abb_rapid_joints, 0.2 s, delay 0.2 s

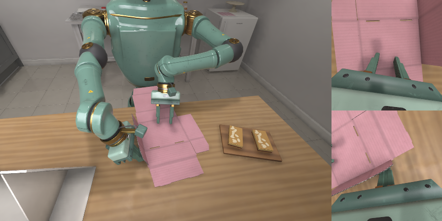R joints 96 2 -77 14 -107 94 -101, 706 -96 27, 5 44 -89, 99 -13 -2, 0. L joints 97 19 -96 104 -150 92 51, 545 16 17, 44 -9 -90, -20 -98 0, 40. Torso joints 232. Base. Camera 996 -90 491, -72 17 -67, 19 98 5
T_ROB_R: MoveAbsJ [95.7,1.7,-77.0,14.4,-106.7,94.2,-101.3], vmax, fine, tool0;
T_ROB_R: g_MoveTo 0.0;
T_ROB_L: MoveAbsJ [97.4,19.1,-96.1,103.7,-150.1,92.1,51.0], vmax, fine, tool0;
T_ROB_L: g_MoveTo 40.4;
Set_torso [232.3];
Set_base [0.0,0.0,0.0];

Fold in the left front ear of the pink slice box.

T_ROB_R: MoveAbsJ [95.0,0.6,-77.3,22.1,-108.9,91.2,-91.4], vmax, fine, tool0;
T_ROB_L: MoveAbsJ [97.0,19.1,-96.2,103.4,-149.8,91.6,50.7], vmax, fine, tool0;
T_ROB_L: g_MoveTo 40.5;
Set_base [0.0,-0.2,0.0];
